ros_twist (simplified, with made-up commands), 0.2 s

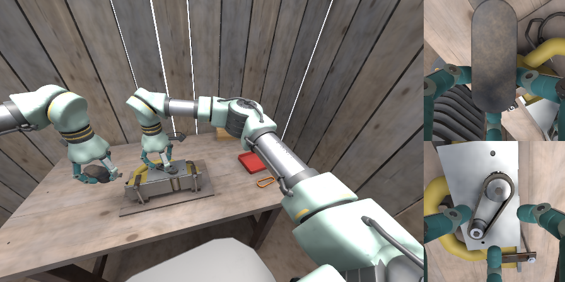R 537 5 168, 0 0 -100, -72 69 0, 56, tips 0 -36 146, 31 18 146, -31 18 146. L 525 183 195, 0 1 -100, 99 -17 -1, 42, tips 0 29 146, 26 -15 146, -24 -14 145. Base. Head -21 36. Camera 109 -31 561, 75 -29 -59, -36 -93 0

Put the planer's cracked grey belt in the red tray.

right_twist: {linear: {x: -0.001, y: -0.009, z: -0.002}, angular: {x: 0.00, y: 0.00, z: 0.00}}
right_gripper: {position: 0.056}
right_thumb: {thumb_x: 0.000, thumb_y: 0.000, thumb_z: 0.000}
right_index: {index_x: 0.000, index_y: 0.000, index_z: 0.000}
right_middle: {middle_x: 0.000, middle_y: 0.000, middle_z: 0.000}
left_twist: {linear: {x: 0.000, y: 0.000, z: 0.000}, angular: {x: 0.00, y: 0.00, z: 0.00}}
left_gripper: {position: 0.027}
left_thumb: {thumb_x: 0.000, thumb_y: 0.000, thumb_z: 0.000}
left_index: {index_x: 0.000, index_y: 0.000, index_z: 0.000}
left_middle: {middle_x: -0.003, middle_y: 0.005, middle_z: 0.005}
cmd_vel: {linear: {x: 0.000, y: 0.000}, angular: {z: 0.00}}
head: {pan: 0.00, tilt: 0.00}
